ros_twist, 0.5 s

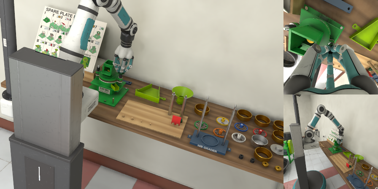R 537 -67 166, 0 6 -100, -47 -88 -5, 13, tips 0 -16 147, 13 -5 146, 7 12 146, -10 10 146, -14 -5 147. Base. Camera -1106 -655 1119, 82 22 -53, 34 -93 13

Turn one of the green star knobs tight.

twist: {linear: {x: 0.001, y: 0.000, z: -0.002}, angular: {x: -0.01, y: 0.11, z: -1.84}}
gripper: {position: 0.022}
thumb: {thumb_x: 0.000, thumb_y: 0.007, thumb_z: -0.003}
index: {index_x: 0.000, index_y: 0.000, index_z: 0.000}
middle: {middle_x: 0.005, middle_y: 0.001, middle_z: 0.002}
ring: {ring_x: 0.001, ring_y: 0.002, ring_z: 0.000}
little: {little_x: -0.001, little_y: 0.002, little_z: 0.000}
cmd_vel: {linear: {x: 0.000, y: 0.000}, angular: {z: 0.000}}
